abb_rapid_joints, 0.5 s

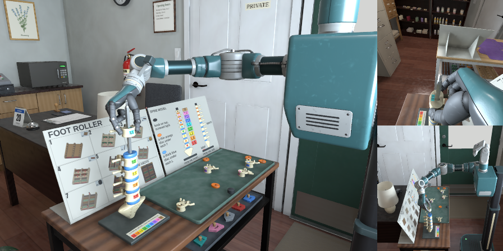R joints 88 4 -89 61 127 -63 -18, 514 219 308, -48 13 -86, 26 97 1, 22, tips 17 20 125, 16 70 126, 7 45 63, -10 42 56, -22 42 51. Torso joints 742. Base. Camera -90 682 522, 61 -75 -27, -78 -63 -1
MoveAbsJ [88.0,4.0,-88.8,61.0,127.4,-63.1,-17.9], vmax, fine, tool0;
g_MoveTo 22.1;
Set_thumb [16.7,20.2,124.6];
Set_index [15.8,69.7,125.8];
Set_middle [6.7,44.9,62.9];
Set_ring [-10.4,42.3,56.1];
Set_little [-21.9,42.1,51.0];
Set_torso [742.1];
Set_base [0.0,0.0,0.0];

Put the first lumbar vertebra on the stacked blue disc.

MoveAbsJ [83.1,3.5,-89.8,59.8,125.2,-60.5,-21.1], vmax, fine, tool0;
g_MoveTo 6.7;
Set_thumb [16.1,35.8,121.5];
Set_index [17.3,54.8,122.3];
Set_middle [6.7,45.0,62.9];
Set_ring [-10.0,41.8,56.4];
Set_little [-21.5,42.1,50.8];
Set_base [0.1,0.1,0.0];
